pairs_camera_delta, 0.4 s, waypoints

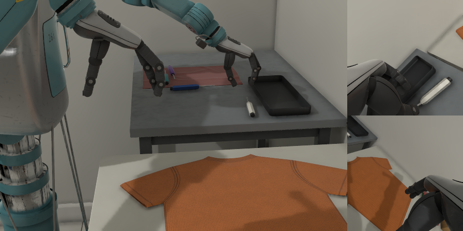R -87 -46 785, 3 92 38, 100 -5 6, 96, tips 15 -12 123, 21 106 124, 4 106 125. L 201 -101 1344, 15 91 37, -99 13 8, 33, tips 15 -23 124, 21 -71 126, 4 -71 126. Base. Camera 1330, -3 -92 -38

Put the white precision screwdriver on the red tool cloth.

R: position x=+0 y=+0 z=+0 rotation rx=+0.1 ry=+0.0 rz=+0.0 | L: position x=+33 y=+12 z=-33 rotation rx=+0.1 ry=+1.4 rz=-1.6 grip=-1 thumb thumb_x=+0 thumb_y=+0 thumb_z=+0 index index_x=+0 index_y=+0 index_z=+0 middle middle_x=+0 middle_y=+0 middle_z=+0
